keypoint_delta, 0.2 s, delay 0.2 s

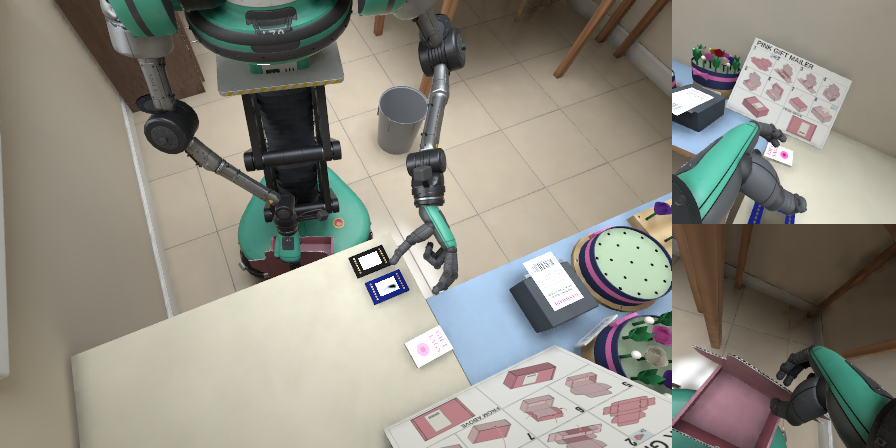R -113 1086 417, 1 97 24, -1 24 -97, 25, tips 15 26 125, 24 68 125, 7 66 126, -10 40 67, -21 39 59. L 167 701 229, -51 54 -68, -80 0 60, 84, tips 15 3 124, 24 -96 125, 6 -96 125, -10 -40 66, -22 -39 59. Base. Camera 1605, 1 90 43, 100 -1 0

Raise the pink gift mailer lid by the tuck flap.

R500500500500504485500496514t499508500i500493500m500490500r500500500l500500499 L500500500497500503504500497t500499500m500501500r500500500l500500500
